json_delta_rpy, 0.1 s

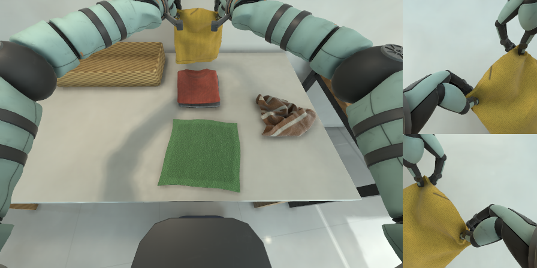R 826 -59 243, 63 16 -76, 74 19 65, 1, tips 16 33 104, 17 48 106, 4 45 105. L 827 83 244, 62 -15 -77, -74 18 -64, 1, tips 15 -35 103, 18 -49 105, 4 -48 106. Base. Head 0 45. Camera 203 0 467, 51 0 -86, 0 -100 0

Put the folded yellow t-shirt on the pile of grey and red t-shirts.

{"right": {"position": {"x": -9.3, "y": 0.7, "z": -6.9}, "grip": 0.00}, "left": {"position": {"x": -8.7, "y": 0.2, "z": -6.9}, "grip": 0.00}}
